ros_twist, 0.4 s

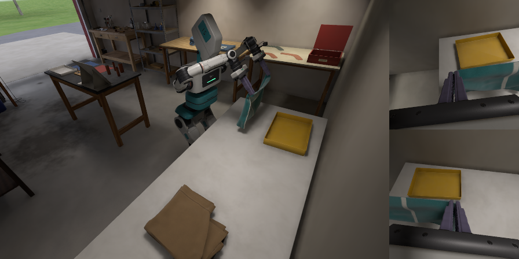R 546 -88 322, 61 11 -79, 13 -99 -4, 7. L 481 256 321, 60 11 -79, 18 -98 0, 4. Base. Camera 1053 -1086 872, -57 55 -61, 72 69 -5

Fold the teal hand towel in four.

right_twist: {linear: {x: -0.019, y: -0.093, z: 0.000}, angular: {x: -0.01, y: 0.00, z: -0.17}}
right_gripper: {position: 0.000}
left_twist: {linear: {x: 0.042, y: -0.084, z: 0.000}, angular: {x: 0.00, y: 0.01, z: -0.16}}
left_gripper: {position: 0.000}
cmd_vel: {linear: {x: 0.000, y: 0.000}, angular: {z: 0.165}}
